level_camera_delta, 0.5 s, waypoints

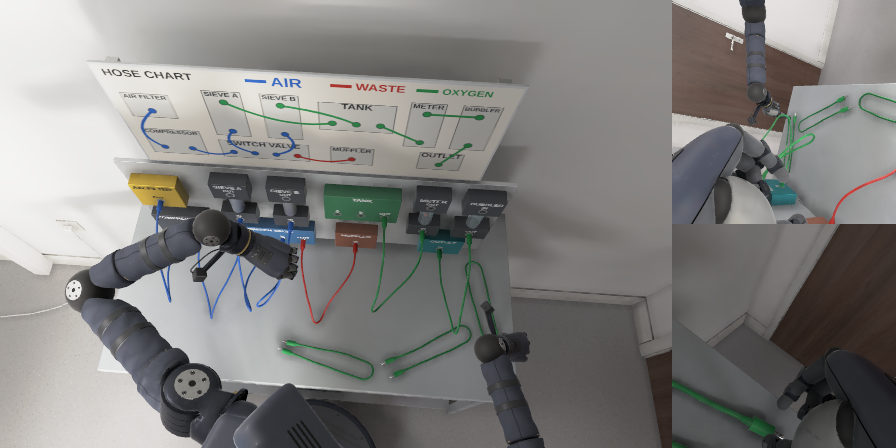R 463 1401 284, -2 99 17, 100 0 9, 14, tips 15 27 124, 15 67 125, 6 43 75, -10 40 66, -21 39 60. L -124 1073 394, 26 90 34, -79 1 61, 19, tips 15 -23 124, 15 -71 125, 6 -43 74, -10 -41 66, -21 -39 59. Base. Camera 1442, 0 91 42, 100 1 0

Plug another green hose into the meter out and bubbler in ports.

R498526512501502500501t500500500i500500500m500500499r500500501l501500500 L500500499500500500499t500500500i500500500m500500500r500500499l500500499 B500500500
